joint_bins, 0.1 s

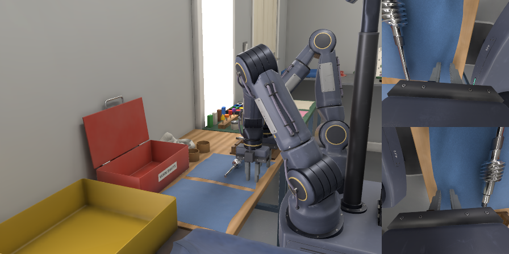R joints -15 13 -5 133 -29 42 -57, 304 -181 13, 0 0 -100, 100 0 0, 21. L joints -34 37 14 115 -30 48 -19, 304 -32 13, 0 0 -100, -100 0 0, 21. Torso joints 422. Camera -61 1112 560, 45 -85 -28, -89 -46 -4

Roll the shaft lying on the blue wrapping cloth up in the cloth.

128 128 127 129 126 126 129 38 129 128 128 128 128 128 127 38 128
